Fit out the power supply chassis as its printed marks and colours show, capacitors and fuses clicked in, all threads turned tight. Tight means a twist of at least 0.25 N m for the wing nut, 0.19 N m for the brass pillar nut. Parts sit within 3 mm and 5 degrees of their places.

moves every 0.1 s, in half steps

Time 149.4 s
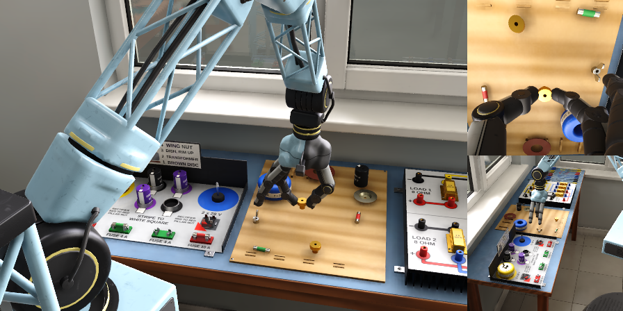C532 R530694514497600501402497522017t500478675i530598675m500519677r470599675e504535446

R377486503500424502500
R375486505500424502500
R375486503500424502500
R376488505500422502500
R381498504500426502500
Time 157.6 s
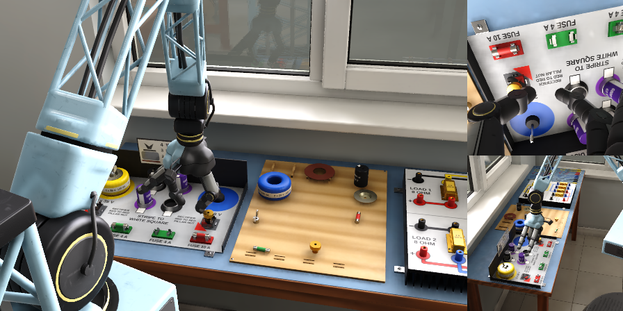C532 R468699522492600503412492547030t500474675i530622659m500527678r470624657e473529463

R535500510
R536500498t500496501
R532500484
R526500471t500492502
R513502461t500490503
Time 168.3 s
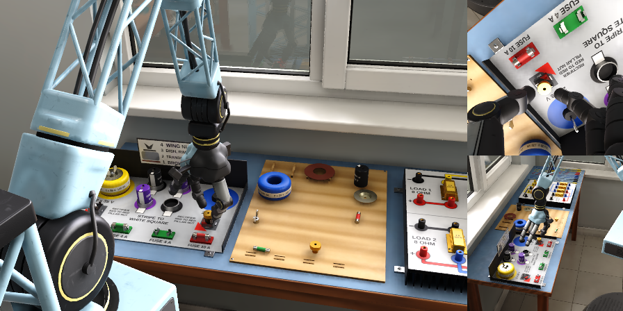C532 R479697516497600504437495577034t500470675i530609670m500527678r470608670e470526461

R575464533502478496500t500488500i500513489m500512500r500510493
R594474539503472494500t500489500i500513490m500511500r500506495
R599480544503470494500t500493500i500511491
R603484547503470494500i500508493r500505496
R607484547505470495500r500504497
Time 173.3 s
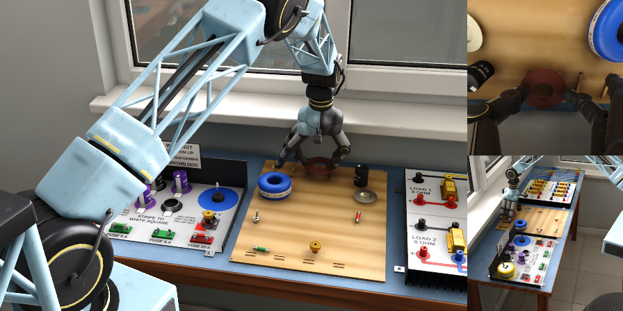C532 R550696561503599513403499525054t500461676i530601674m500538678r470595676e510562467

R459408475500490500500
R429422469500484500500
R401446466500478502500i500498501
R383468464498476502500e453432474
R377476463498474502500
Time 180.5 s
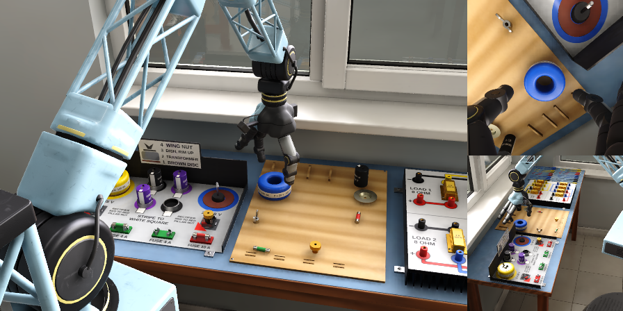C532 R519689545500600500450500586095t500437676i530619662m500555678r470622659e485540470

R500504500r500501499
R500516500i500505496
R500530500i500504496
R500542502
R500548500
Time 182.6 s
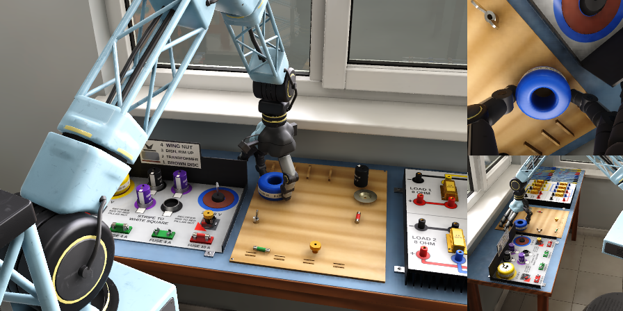C532 R519702545500600501450499587076t500447676i530616664m500546676r470616664e488548474

R500480500t500546487i500492506m500440474r500492506
R498454500498498500500i500492505r500492505
R496414502500496500500i500492505r500492505
R488380499500488500500i500492505r500492505
R464380496500462500500i500492505r500492505
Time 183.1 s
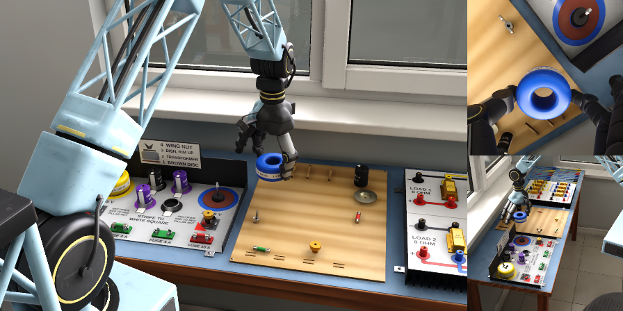C532 R517684545499600500443499582075t500447676i530604672m500546676r470604672e485539468

R436398492500436500500i500492504r500492504
R417426490498416498500
R409450489498406500500
R404470491500402500500i500496501r500496501
R409486489500404500500
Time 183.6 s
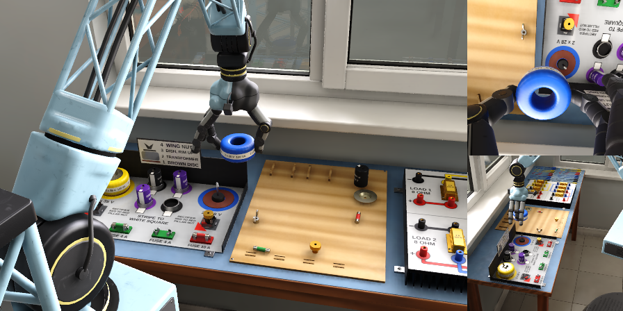C532 R494671542501600500401501513075t500447676i530596676m500546676r470596676e479527456

R419524490500418502500
R436566492498438502500
R466596496498466502500e512546552
R488598497500488500500
R498576498
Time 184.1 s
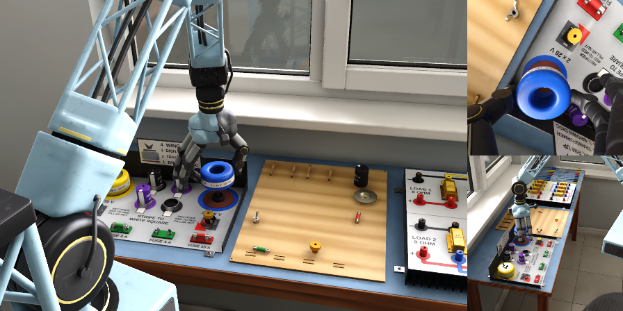C532 R483692540501600499404500473075t500447676i530594676m500546676r470594676e482534465

R502548498
R502518500
R500500500
hold
R500492498
hold
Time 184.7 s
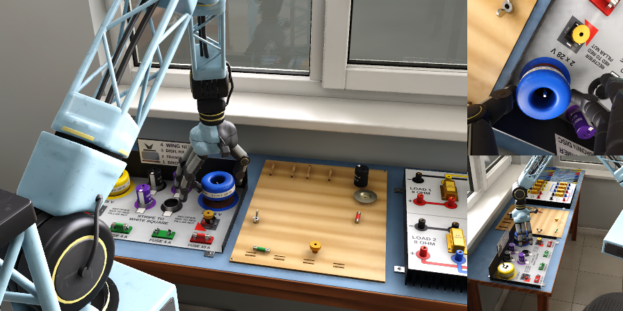C532 R483698541501600499404500474075t500447676i530594676m500546676r470594676e482538469

R498494498500500502500
R496498498
R498500498
R498502498
R500506498
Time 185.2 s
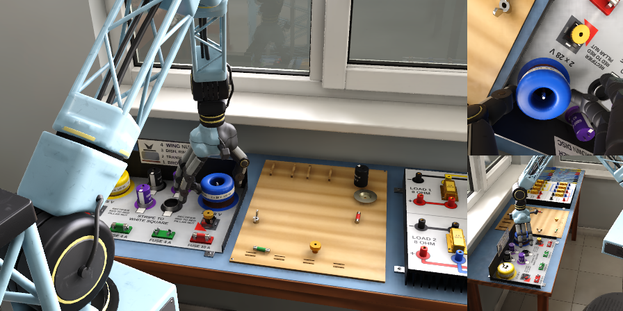C532 R482699540500600499404499474075t500447676i530594676m500546676r470594676e483539469

R500508498
R500508500
R500506500
hold
hold
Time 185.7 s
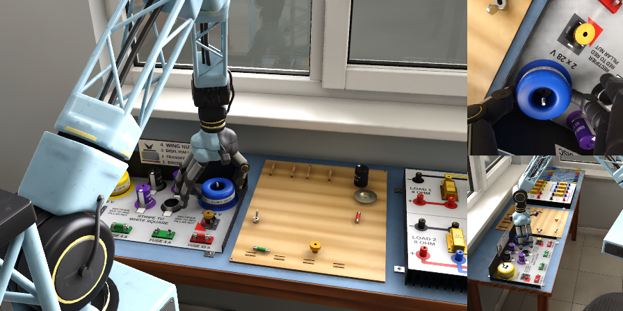C532 R483702540499600499404499474075t500447676i530594676m500546676r470594676e484541471

hold
R500502500t500524496m500466492
R500500500t500501500m500499500
Rt500499500m500500501
R500498498m500500502
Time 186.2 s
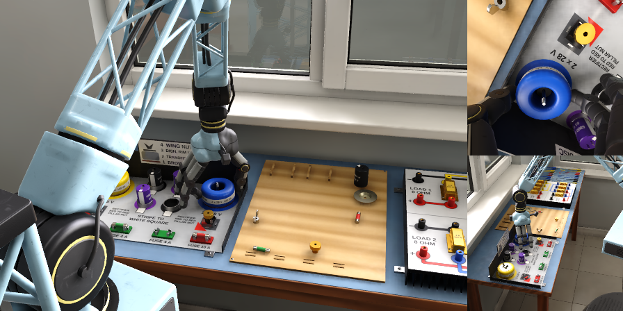C532 R483702540499600499404499474080t500445676i530594676m500548677r470594676e484542471

R500488498t500499500m500500502
R498476500t500499500i500502499m500500501r500502499
R498466500t500496500i500504498m500503500r500504498
R500464500t500486500i500530481m500499500r500530481
R500476498t500491501i500526484m500499500r500526484
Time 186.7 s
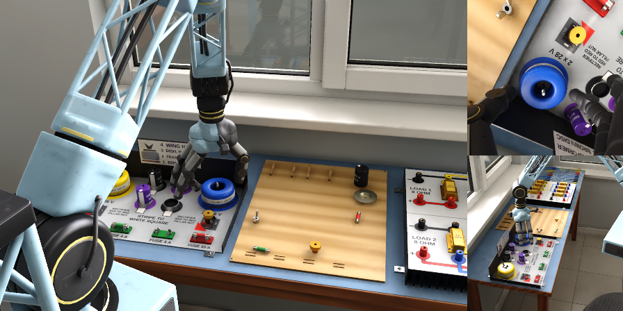C532 R482695540500600499404500474089t500438676i530611667m500550678r470611667e483538468

Rt500501501i500513492m500490499r500513492
Rt500495499i500508493m500508500r500509493
Rt500499499
R502498500t500502499m500510500
R513484495500502500500t500508500i500503498m500500499
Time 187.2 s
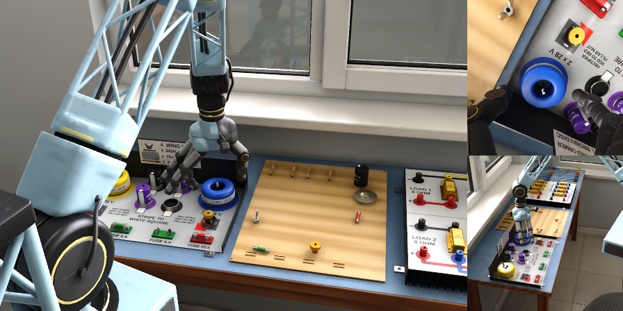C532 R483695540500600499404499474097t500435676i530624657m500555678r470625657e483537467

R531470490500506500500t500511500m500494500
R565472478500512500500t500512500m500490499
R596484469500518500500t500511499m500489493
R613492463500522500500m500488488
R617494462500524500500t500507496m500489485
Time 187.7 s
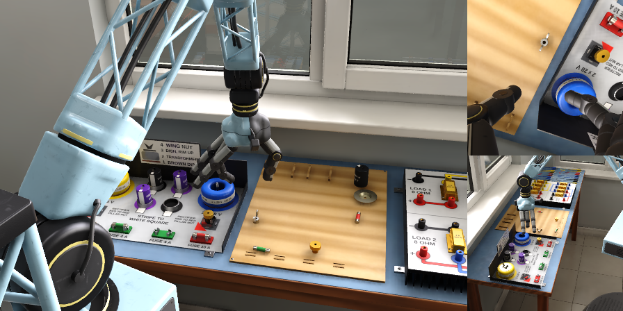C532 R505689533500600499401500489066t500450675i530625657m500539669r470625657e490534458

R619494462500524500500t500508491m500490489
R622496460500522500500t500510487m500490494
R622496460500522500500t500511485m500490497
R620498460500522498500t500510489m500494499
R618498460500524498500t500508494m500495499
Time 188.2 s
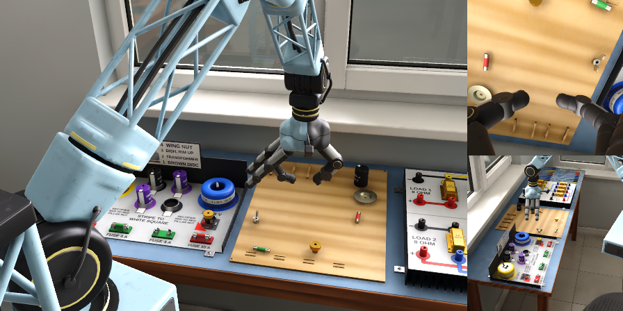C532 R538688522499600500401499510037t500466658i530625657m500526660r470625657e504537449

R617496462500524498500t500505498m500495500
R615496461500522498500t500505500
R605500464500520500500t500504501
R579506475500514500500t500505501
R550510484500510498500t500505501e514516502
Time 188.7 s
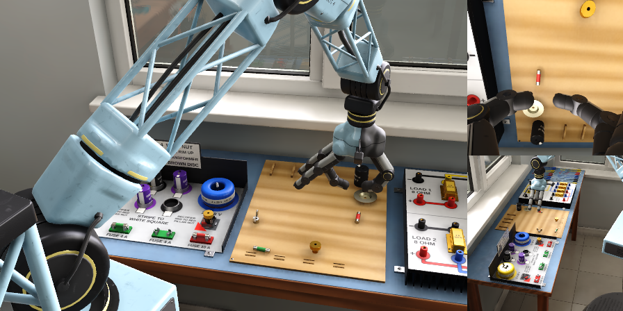C532 R565689513499600500404499528026t500473657i530625657m500522660r470625657e515543443

R523508493
Rt500501500i500499501m500497499r500499501
Rt500501499i500493506m500495498r500493506
Rt500502500i500500501m500500501r500499500
Rt500501500i500501500m500499500r500500499
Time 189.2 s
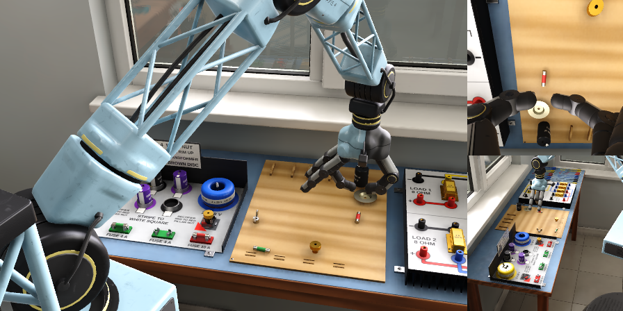C532 R567689513500600500404500529020t500476658i530622659m500519659r470621660e515544443

Rt500502500i500503497m500503501r500504497
R500508500498504500500t500501500
R500526498498510500500i500501499
R500542498500510500500i500503497
R500552498500506500500i500503497
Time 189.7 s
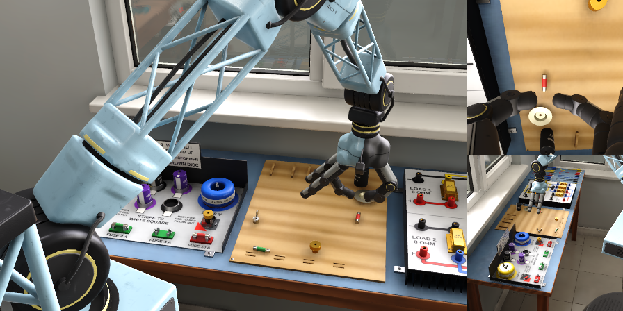C532 R567696512500600499406500535021t500477658i530621660m500521660r470624658e516547445

R500556500i500504496
R498558502i500503497
R500552500i500503497
R500544498i500503497
R500530498i500503497
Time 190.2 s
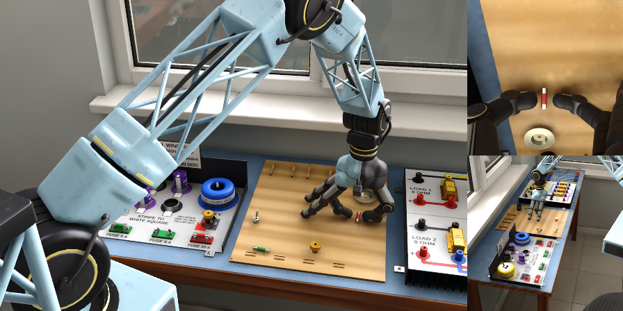C532 R567710513500600499406500535021t500477658i530619662m500521660r470624658e520555450

Ri500503497
R500504500i500501500
Rt500500501i500501499
Rm500500501
Rt500503501i500505495m500497501
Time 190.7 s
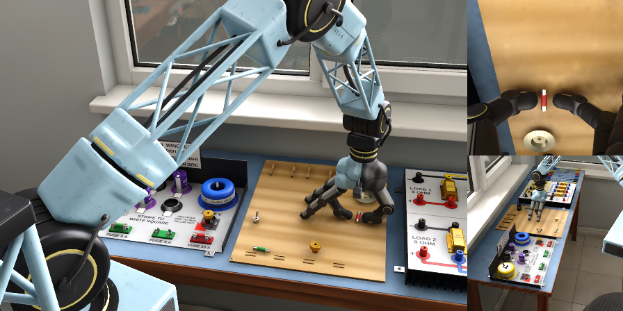C532 R567710513500600499406500535021t500477657i530621660m500521660r470624658e521556450

Rt500504501i500504496m500496501
Rm500495500
Rt500504500m500495500
Rm500495500
Rm500496501
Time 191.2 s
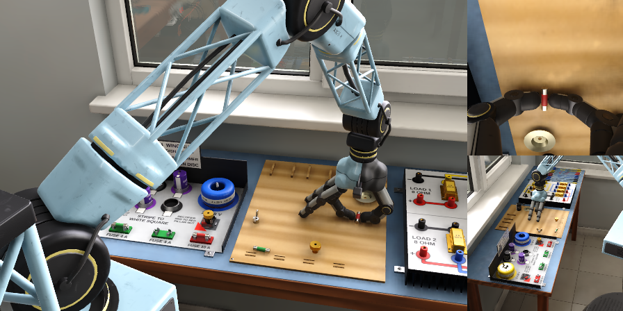C532 R567710513500600499406501535009t500482657i530624657m500514659r470624658e520556450

Rt500503501m500496501
Rt500503501m500496501
Rt500504500m500496500
Rt500499500m500499500
Rt500501499i500497503m500497498r500499501
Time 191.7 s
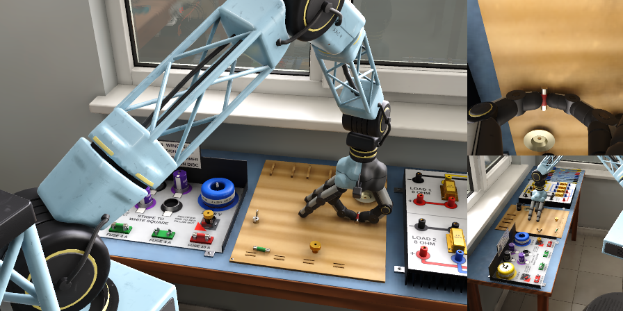C532 R567710513500600499406500535005t500484658i530624657m500511660r470624658e520556450

Ri500495504m500496498r500496503
Rt500502499i500494505m500496498r500494505
Ri500492506r500494505
Rr500492506
hold
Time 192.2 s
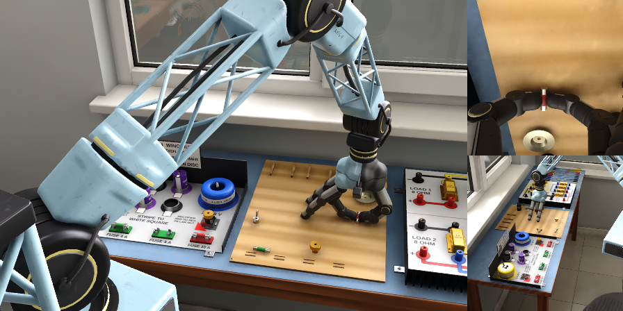C532 R567710513499600500406500535004t500484657i530618662m500511659r470619662e521556450

Ri500494505
R500502498r500492506
R500498498i500494505
R502494500t500503499i500492506r500492506
R502490500m500497499r500494504
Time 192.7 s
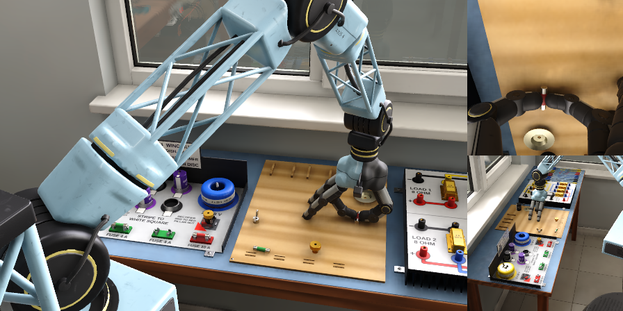C532 R567709513499600500406499535003t500484657i530613666m500510659r470614666e521556449

R500480500m500496499r500495503
R498464500t500503499i500495503m500495498r500494504
R482446502500494498500t500504498i500495503m500494497r500493504
R451432502500486500500t500505498i500493504m500493497r500492505
R419442502500478500500i500493504r500493504
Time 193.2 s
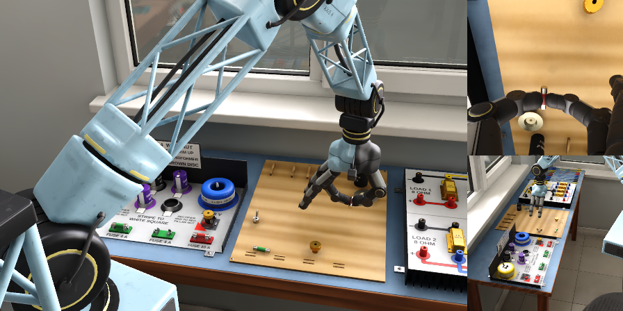C532 R560696513500600500404500528002t500484658i530605672m500510660r470604672e516547446

R395468504498470500500i500493504r500493504
R383490504498466502500i500494503
R378498506500466502500i500495502r500496502
R379500504500466502500
R379500504500466502500i500497501r500498501
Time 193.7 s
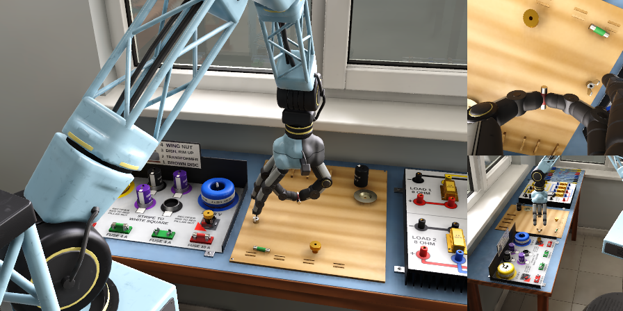C532 R527694514500600500400500497002t500485658i530597675m500510660r470597675e503535447

R379500504500466502500
R379500504500466502500
R379500504498466502500
R380500506498466502500
R378500506500466502500
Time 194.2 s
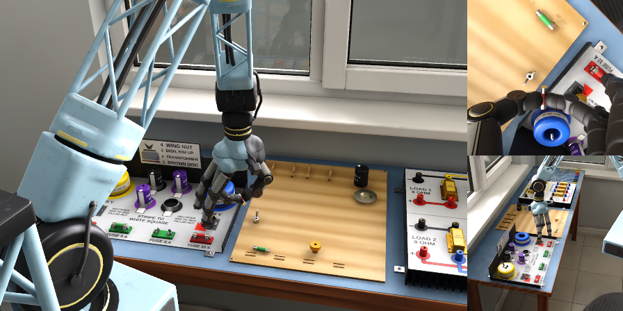C532 R494694515500600499406500465002t500485658i530595676m500510660r470596676e491529451

R379500504500466502500e449486522
R379498504500466502500e447488524
R379500504500466502500
R381500504500464502500
R380500506500466502500
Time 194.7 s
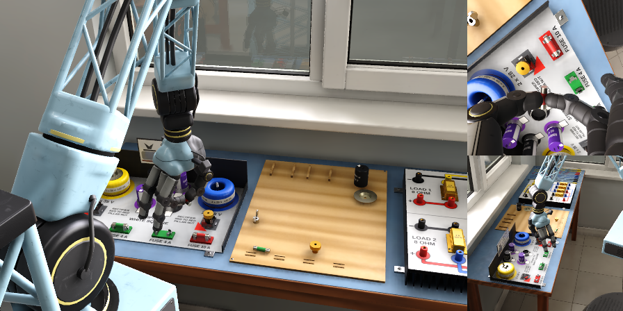C532 R461694516500600499423499436002t500485658i530595676m500510660r470596676e476526458

R378500506500466502500
R379500504500466500500
R381500504500466500500
R379500504500466502500
R381500504498466502500
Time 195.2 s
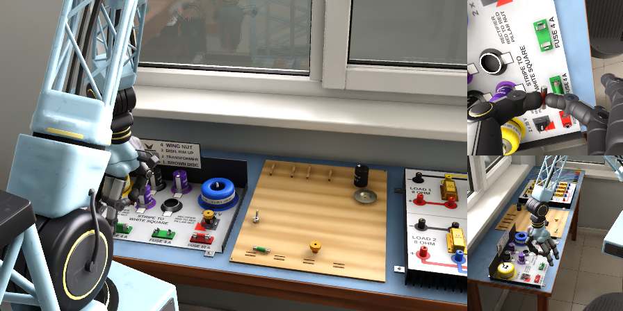C532 R428694517500600498448499415002t500485658i530595676m500510660r470596676e461527466

R381500504500466502500
R385510504500466502500
R395526504500470502500
R425538503500478502500
R462544499
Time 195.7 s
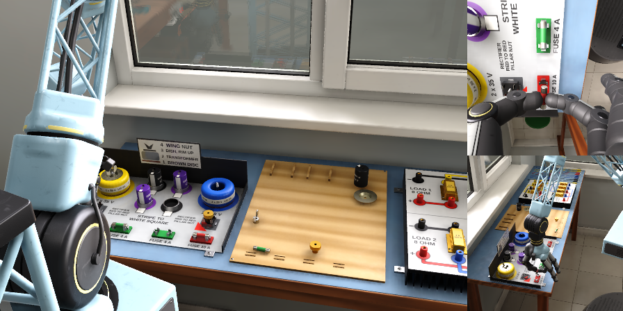C532 R402700518500600498472498404002t500485658i530595676m500510660r470596676e448533477

R490534501
R500516500500500500500
hold
hold
hold
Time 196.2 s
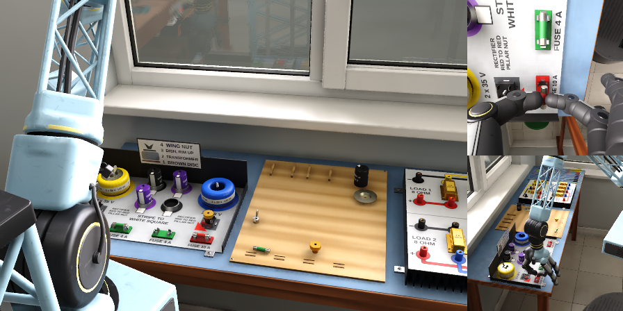C532 R401704518500600498472498404002t500485658i530595676m500510660r470596676e446536480

hold
R502504500500496500500
R502508502500494500500
R500510502
R500508502
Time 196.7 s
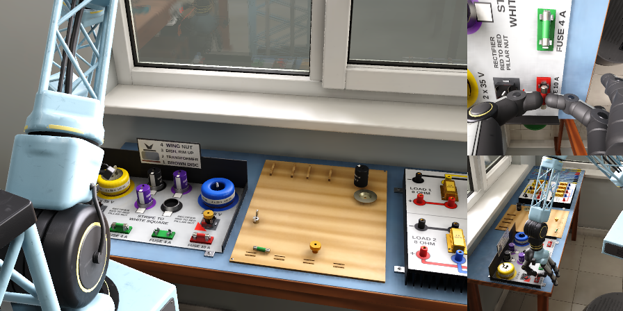C532 R401705518500600497474498403002t500485658i530595676m500510660r470596676e446537481

R500506500
R500504500
R500502500
hold
hold
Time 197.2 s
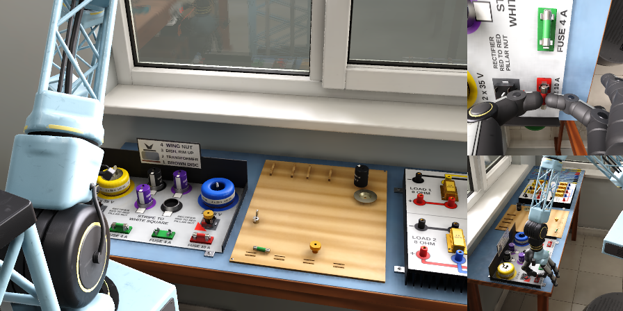C532 R401706518500600498474498403002t500485658i530595676m500510660r470596676e446538482

R500508500t500508495i500503499m500487492r500502499
R500516498t500513492m500480486r500502498
R500518498t500514492i500501500m500478485r500501499
R500520498i500498501r500499500
R500516498r500498501
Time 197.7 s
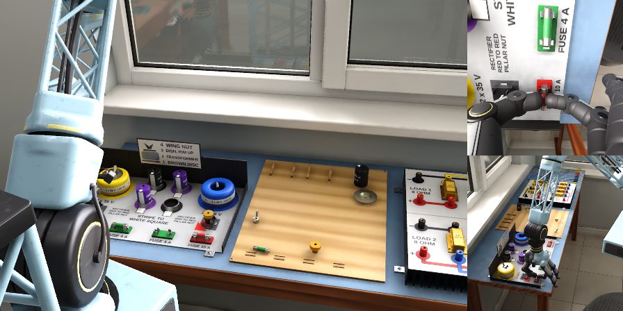C532 R402708518500600498474498403001t500485656i530597675m500510659r470597675e445539483

R500512498i500498501
R500506498
R500500498
R500498498
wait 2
R500498498t500510494i500499500m500483489r500499500
R500494498t500504498i500499500m500494497
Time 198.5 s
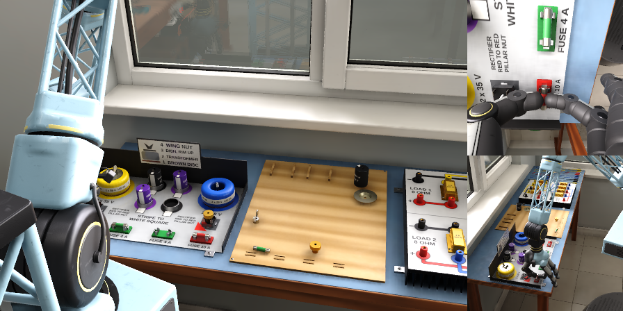C532 R401708518500600498474498403001t500485657i530595676m500510660r470595676e445539483

Rt500499500i500501500m500501500r500501500
Ri500501500r500501500
Rt500499499
R500498500t500499499m500502500
Rt500497499m500504500
R500496500t500493500i500509495m500508500r500509495
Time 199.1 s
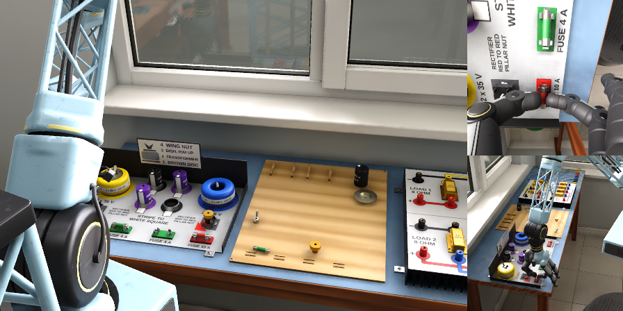C532 R402707518500600498474498403007t500482657i530596676m500513660r470596676e445538482

R504478498500502500500t500493500i500517490m500509500r500517490
R513460495500510500500t500495501i500518489r500517490
R544452487500538500500i500516489r500516489e514454453
R575456479500566500500i500513490r500512491
R596468473500584500500i500510492r500510492
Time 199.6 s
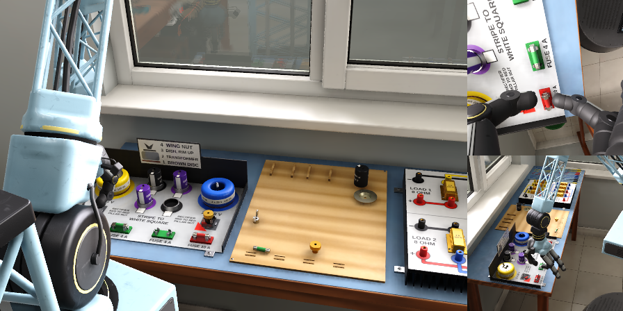C532 R413697515500600498442498418021t500476658i530620661m500521660r470619661e448529472

R604482470500592500500
R606490470500594500500i500503497r500504497
R604490468500592498500
R606490468498592498500i500501499
R606490470498594498500
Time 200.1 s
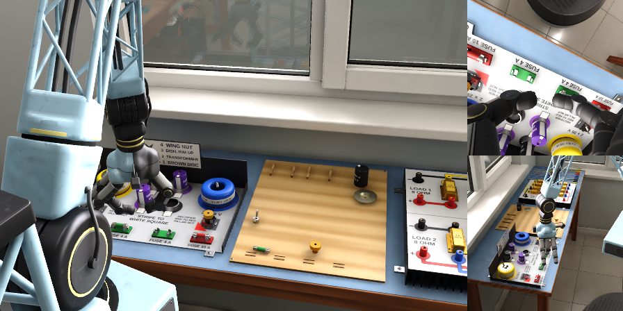C532 R442694507498600499400498495021t500476658i530624657m500521660r470625657e454521460

R606490470500594498500
R606490468500592498500
R606490468498592498500
R606490470498592500500
R606490470498592498500
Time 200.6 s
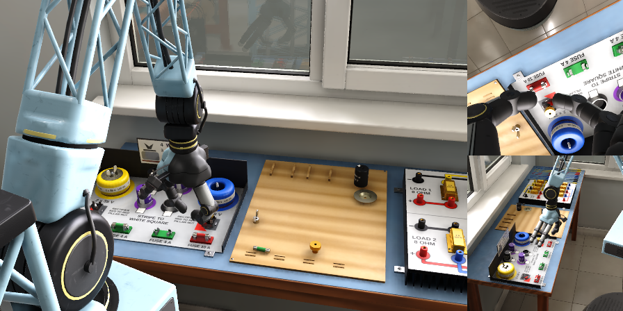C532 R471691498498600500434499575021t500476658i530625657m500521660r470625657e461517452

R606490468498594498500
R604490470498594498500
R606490470498592498500
R602492472500586498500e512504499
R592496475500578498500
